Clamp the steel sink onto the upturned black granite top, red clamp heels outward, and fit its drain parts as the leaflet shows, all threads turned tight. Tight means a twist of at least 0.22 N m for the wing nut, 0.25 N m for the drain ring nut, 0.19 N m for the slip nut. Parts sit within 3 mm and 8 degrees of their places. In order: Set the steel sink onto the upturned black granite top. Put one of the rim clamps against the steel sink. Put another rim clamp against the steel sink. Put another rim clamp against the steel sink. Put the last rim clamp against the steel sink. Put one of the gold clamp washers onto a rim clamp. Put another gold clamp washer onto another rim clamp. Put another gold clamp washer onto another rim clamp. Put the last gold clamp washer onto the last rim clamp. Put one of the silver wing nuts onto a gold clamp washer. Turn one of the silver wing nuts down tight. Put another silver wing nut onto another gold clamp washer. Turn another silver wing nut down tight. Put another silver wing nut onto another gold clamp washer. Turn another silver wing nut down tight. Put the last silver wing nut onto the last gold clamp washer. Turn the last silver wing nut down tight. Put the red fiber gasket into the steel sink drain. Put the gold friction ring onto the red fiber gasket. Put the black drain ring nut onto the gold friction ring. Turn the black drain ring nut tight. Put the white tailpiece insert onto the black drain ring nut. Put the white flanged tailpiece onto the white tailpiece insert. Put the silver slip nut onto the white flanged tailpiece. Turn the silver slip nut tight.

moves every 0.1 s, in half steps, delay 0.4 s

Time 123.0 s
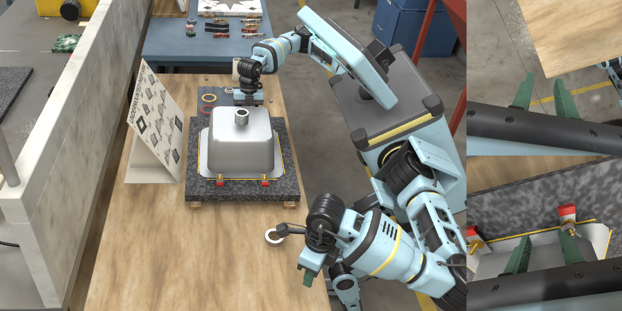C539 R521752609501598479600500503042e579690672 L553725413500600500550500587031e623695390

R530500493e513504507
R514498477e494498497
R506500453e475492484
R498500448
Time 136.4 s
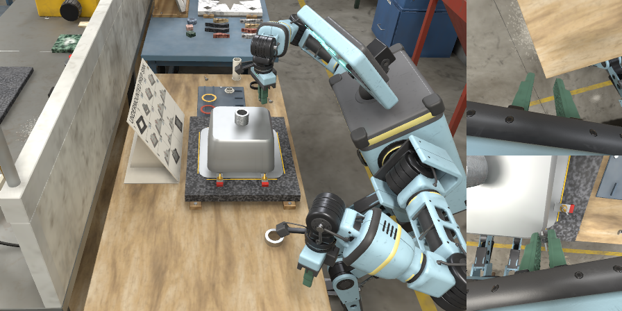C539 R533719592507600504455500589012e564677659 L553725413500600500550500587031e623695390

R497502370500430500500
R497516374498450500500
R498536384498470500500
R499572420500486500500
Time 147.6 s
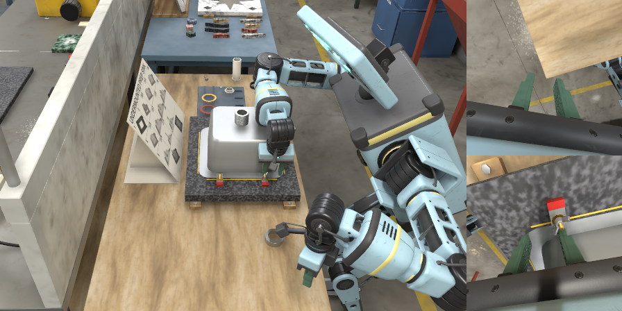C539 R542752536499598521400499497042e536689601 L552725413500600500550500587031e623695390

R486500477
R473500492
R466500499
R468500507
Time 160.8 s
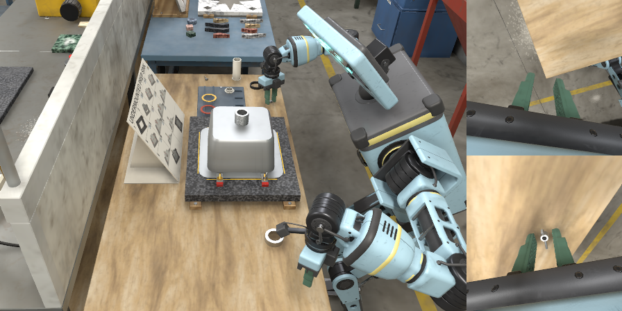C539 R549769674504600494581500558026e623700682 L553725413500600500550500587031e623695390

R500486500
R500472496
R492462475500490500500
R482456449500480500500
R471444422500468500500
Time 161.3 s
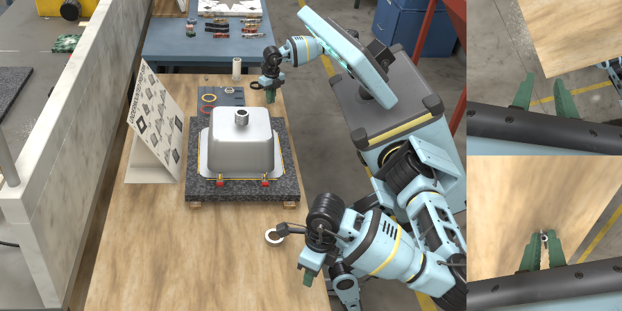C539 R549769674505600494581500558012e623700682 L553725413500600500550500587031e623695390

R464434405500458500500
R463430397500450500500
R463430397500446498500
R463428397500442498500
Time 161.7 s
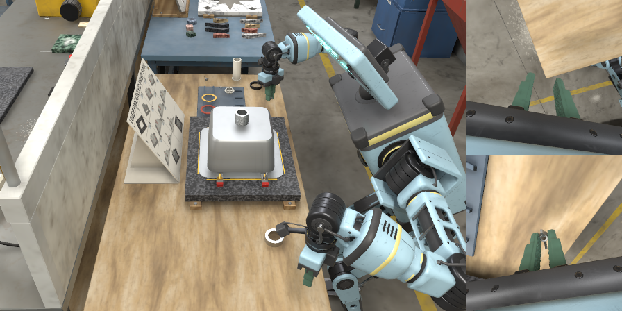C539 R547760666505600495575500566012e621699683 L553725413500600500550500587031e623695390

R461428397498440500500e406462476 Le498500500
R461430397498438500500e407452468
R461428399500436500500e404450458
R463430397500432500500
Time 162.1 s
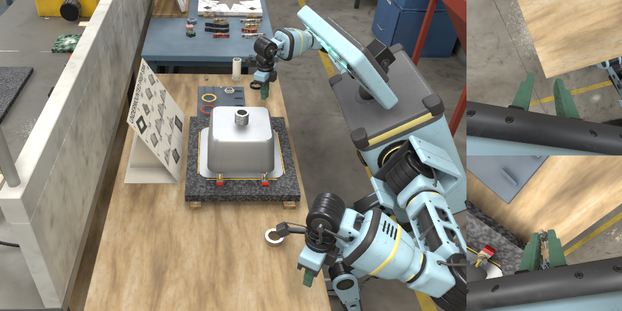C539 R539744643507600498544499590012e606695681 L553725413500600500550500587031e623695390

R461430397498432500500
R459434395498430500500
R459438393500428500500
R458446389500428500500e420456410
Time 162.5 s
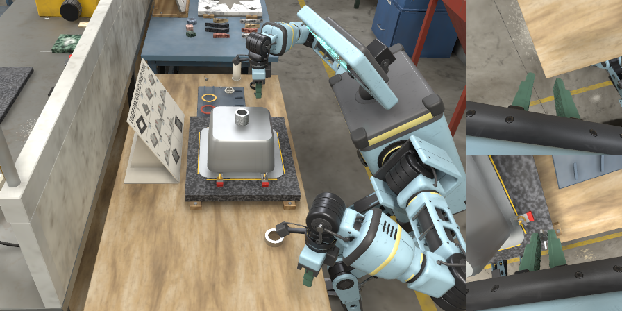C539 R530728620507600501496499600012e585686674 L553724413500600500550500587031e623695390

R456454385500428500500e428460404
R456470381500426500500e431476398
R456486379500426500500e436486391
R453500378500430500500e450480388
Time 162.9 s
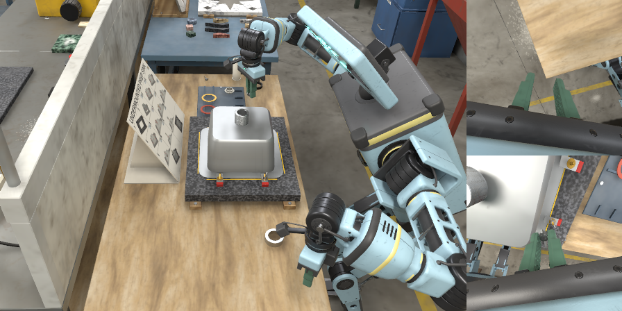C539 R523715600506600503451500587012e565676659 L553725413500600500550500587031e623695390

R453510378498436500500e460480385
R454526380498444502500
R454544384498452502500
R457560391500468500500
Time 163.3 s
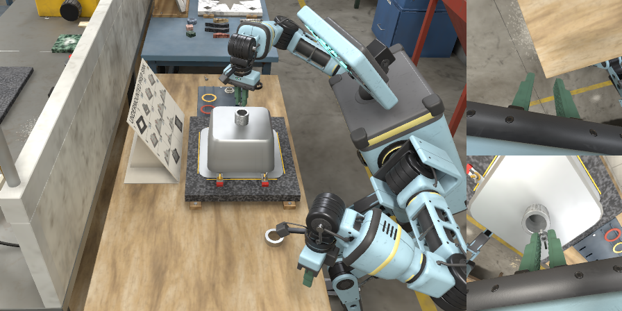C539 R512708570504600507409501542012e549670636 L553725413500600500550500587031e623695390

R461572401500482502500
R472594428500492502500
R482610459
R491598485
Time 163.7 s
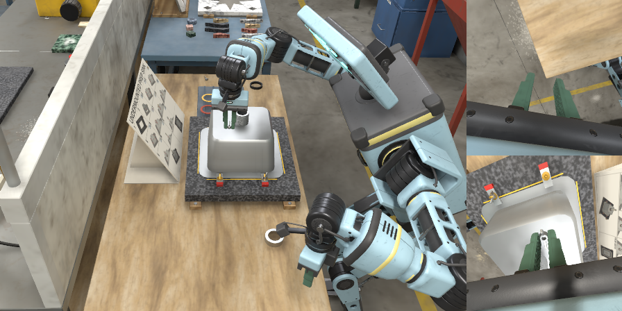C539 R503715544501600507400501503012e541670610 L553725413500600500550500587031e623695390

R496574498
R500550502
R500534502
R500516500
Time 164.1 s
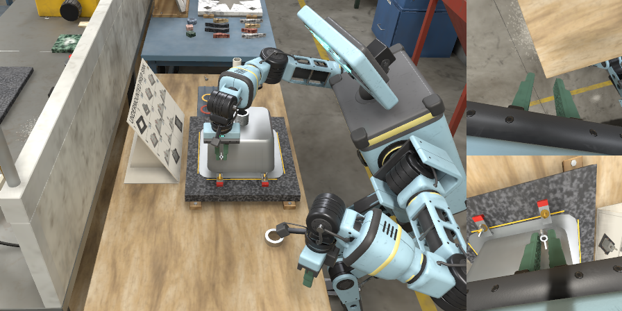C539 R498736530501600508400501497012e538681593 L553725413500600500550500587031e623695390

hold
R500500500
hold
hold
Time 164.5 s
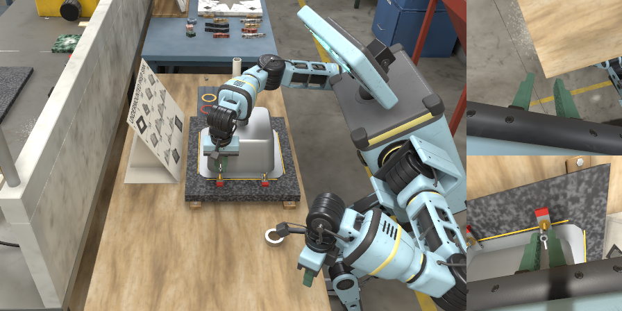C539 R498745530500600507400500497012e537687593 L553725413500600500550500587031e623695390

R498504500
R498508500
R498510500
R498508500
R498508500
R500508500
R500510500
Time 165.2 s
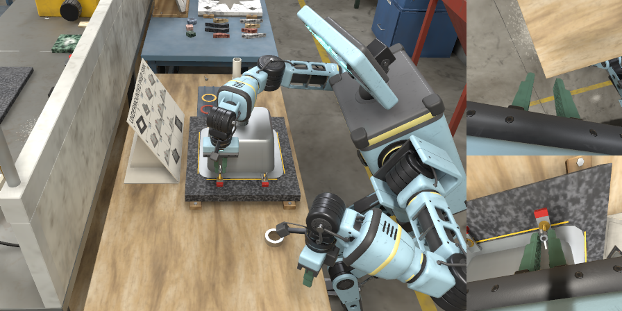C539 R497746530500600507400500498012e537688593 L553725413500600500550500587031e623695390

R500510500
R500508500
R500508500
R500510500
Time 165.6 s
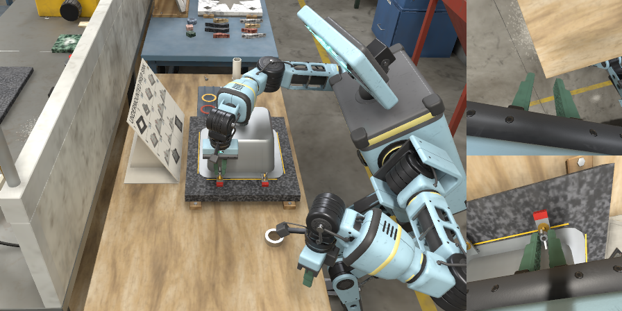C539 R497748530500600507400500497012e537689593 L553725413500600500550500587031e623695390

R500510500
R500508500
R500508500
hold
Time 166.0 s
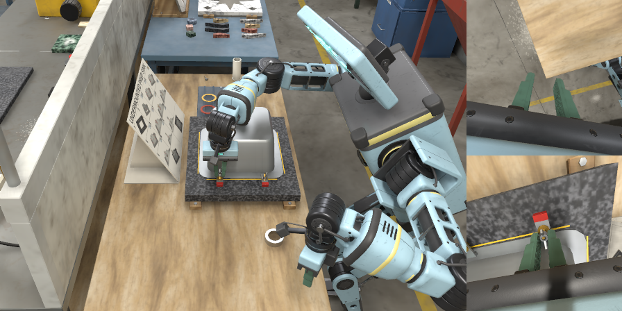C539 R497750530500600507400500498012e536690593 L553725413500600500550500587031e623695390

hold
R498502500500500500529
hold
hold
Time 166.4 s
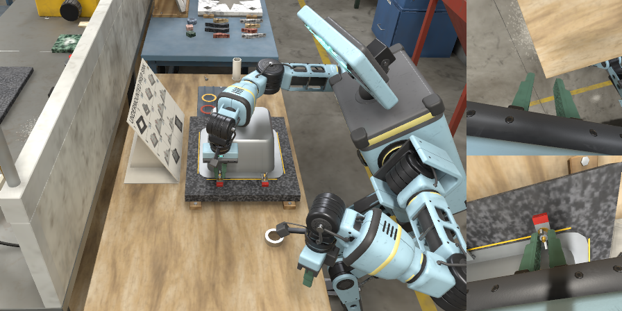C539 R497752530500600507400500497012e536691593 L553725413500600500550500587031e623695390

hold
R504498502502500500500
R517498517514500501500e502484500
R533498529526500502500
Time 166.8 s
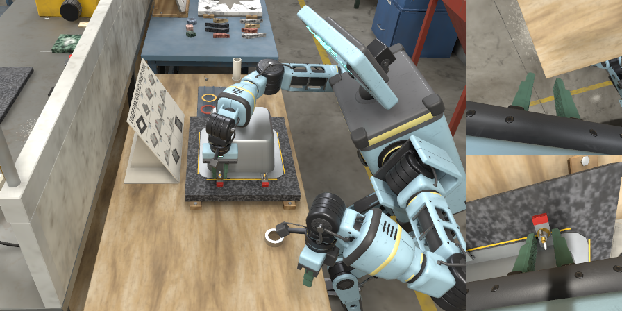C539 R497752530500600507400500498025e536691592 L553725413500600500550500587031e623695390

R540498523520500500500
R539498507
R532500497
R523500486
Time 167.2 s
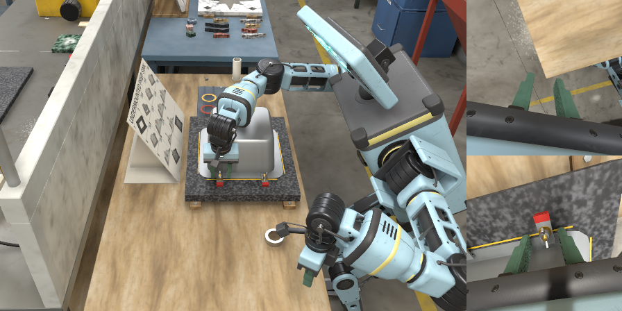C539 R498752531500599511400500498041e536690592 L553725413500600500550500587031e623695390

R511500463
R503500446
R498500452500498500500
R488500473
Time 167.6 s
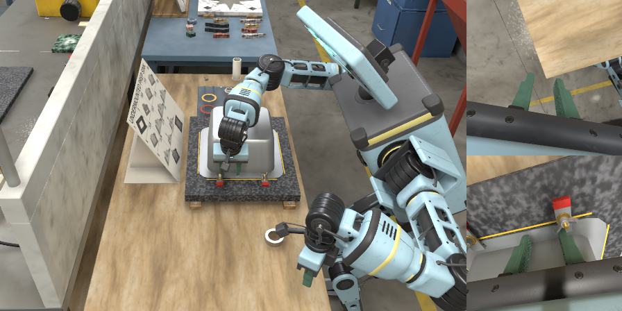C539 R506752534500598520400500498042e537687594 L552725413500600500550500587031e623695390

R473500492
R464500499
R468500507
R479500514
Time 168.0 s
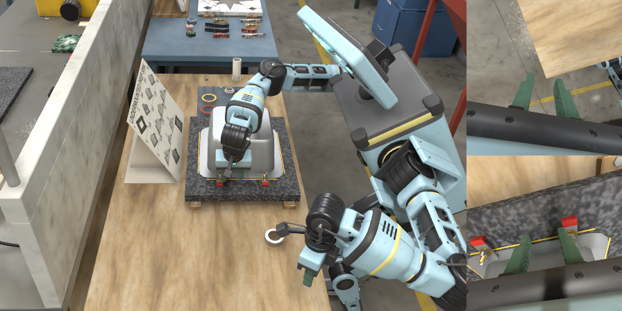C539 R507752525500598521400500497041e537688585 L553725413500600500550500587031e623695390

R489500535
R495500555
R504500548
R512500527
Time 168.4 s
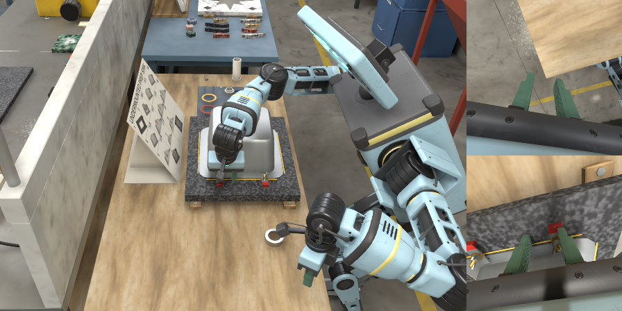C539 R501752524500598521400500497041e538689581 L553725413500600500550500587031e623695390

R527500510
R536500503
R532500495
R523500484
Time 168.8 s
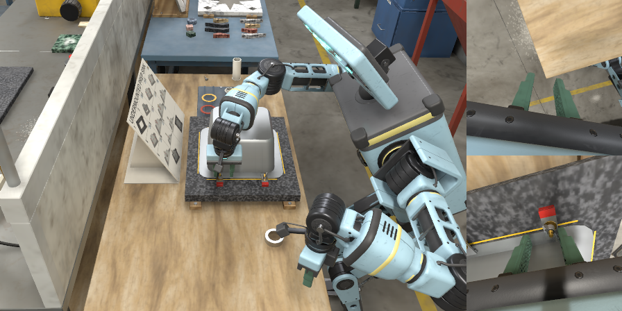C539 R500752533499598520400500497042e537689590 L553725413500600500550500587031e623695390

R511500463
R503500446
R498500452
R490500475
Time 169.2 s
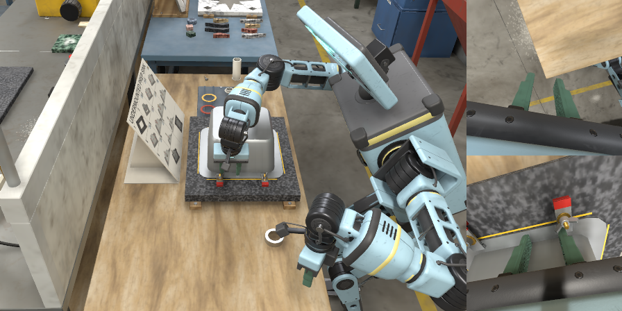C539 R506752534499598521400500497042e537688594 L553725413500600500550500587031e623695390

R473500492
R464500499
R468500505
R479500514
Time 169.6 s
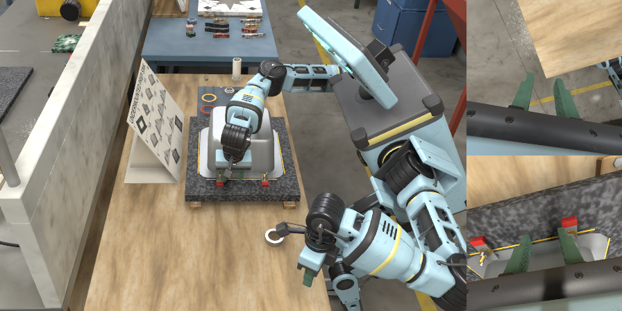C539 R507752525500598521400500497041e537689585 L553725413500600500550500587031e623695390

R489500535
R495500555
R504500550
R513500529
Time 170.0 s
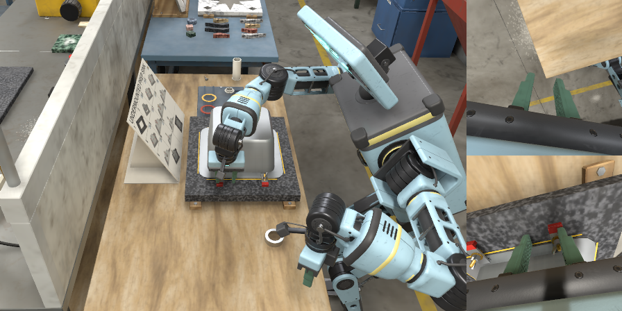C539 R501752524500598521400500497041e538690581 L553725413500600500550500587031e623695390

R525500510e500488522
R534500501
R534500495
R525500486
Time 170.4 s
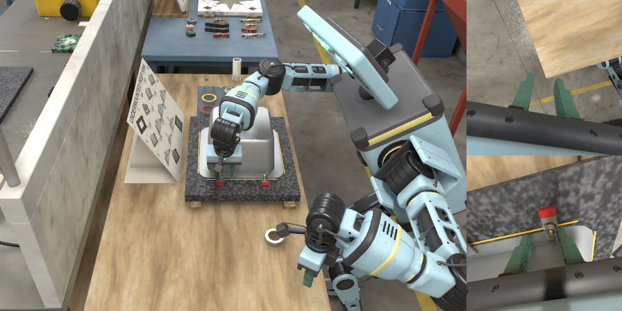C539 R500752533499598520400500497042e537689590 L553725413500600500550500587031e623695390

R513500463
R503500446
R496500452
R488500475
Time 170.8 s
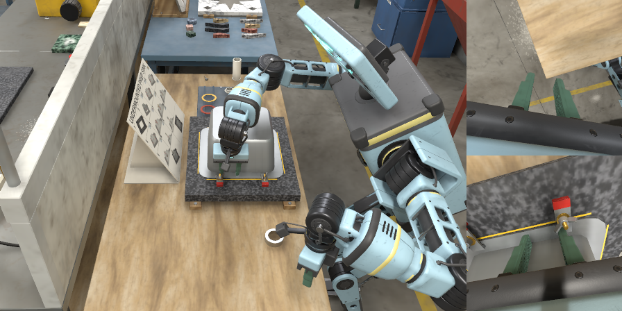C539 R506752534499598521400500497042e537687594 L553725413500600500550500587031e623695390

R475500492
R464500499
R466500505
R479500514
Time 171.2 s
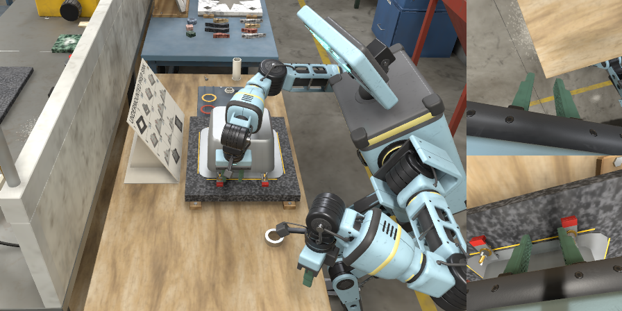C539 R507752525500598521400500497041e538688585 L553725413500600500550500587031e623695390

R491500535
R495500555
R502500548
R512500527
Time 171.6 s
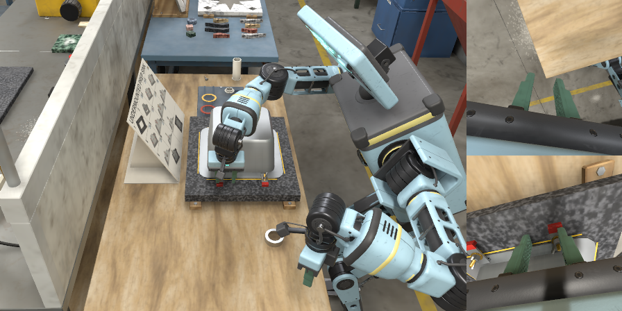C539 R501752525500598521400500497041e538689581 L553725413500600500550500587031e623695390

R527500510
R536500503
R534500495
R523500486
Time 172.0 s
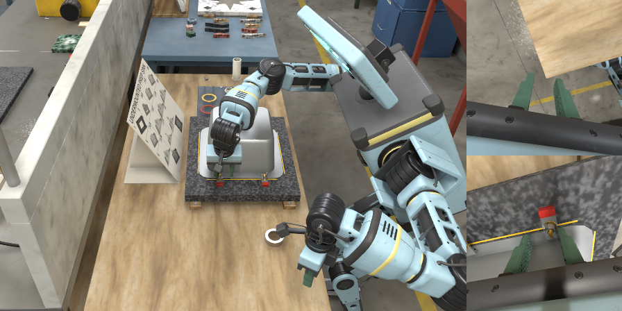C539 R500752533499598520400500497042e537688590 L553725413500600500550500587031e623695390

R511500463
R503500446
R498500452
R488500475
